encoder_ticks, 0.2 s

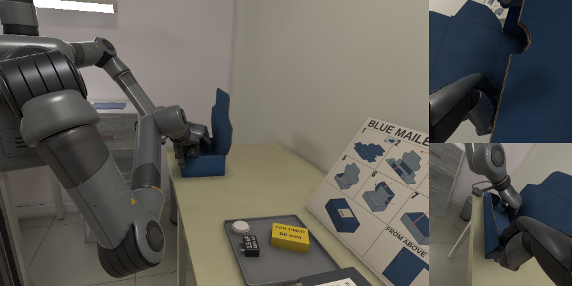R joints 15 26 -49 130 12 -77 26, 439 25 53, 9 7 -99, 77 63 11, 9, tips 17 34 122, 24 54 124, 6 65 124, -13 42 60. L joints 84 71 -123 108 -37 -34 103, 607 175 39, 62 18 -77, -58 76 -29, 0, tips 10 -37 107, 24 -47 107, 6 -45 64, -14 -43 57. Torso joints 622. Base. Camera 74 -711 407, 52 79 -32, 84 -53 4
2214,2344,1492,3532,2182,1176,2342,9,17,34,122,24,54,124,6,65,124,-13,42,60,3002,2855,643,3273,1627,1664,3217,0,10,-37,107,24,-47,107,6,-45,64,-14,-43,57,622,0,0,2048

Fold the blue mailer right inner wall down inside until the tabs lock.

2266,2325,1504,3505,2247,1107,2331,0,19,52,116,23,44,121,6,58,121,-13,42,60,3000,2851,642,3268,1627,1665,3216,0,21,-56,96,23,-30,92,6,-45,64,-13,-43,57,622,0,0,2048
